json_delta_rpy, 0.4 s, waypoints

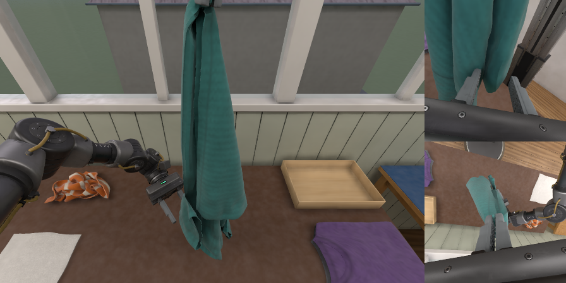R 408 3 812, -7 14 -99, -42 89 16, 4. L 452 94 274, -75 -59 -31, -62 78 0, 47. Base. Head 0 40. Camera 135 0 827, 77 0 -64, 0 -100 0

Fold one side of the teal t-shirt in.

{"right": {"position": {"x": 0.5, "y": 1.0, "z": -0.4}, "rotation": {"roll": 0.0, "pitch": -0.1, "yaw": 0.1}, "grip": 0.00}, "left": {"position": {"x": -10.0, "y": -8.0, "z": -8.0}, "rotation": {"roll": 0.0, "pitch": 0.0, "yaw": 0.1}}, "head": {"pan": 0.0, "tilt": -0.1}}
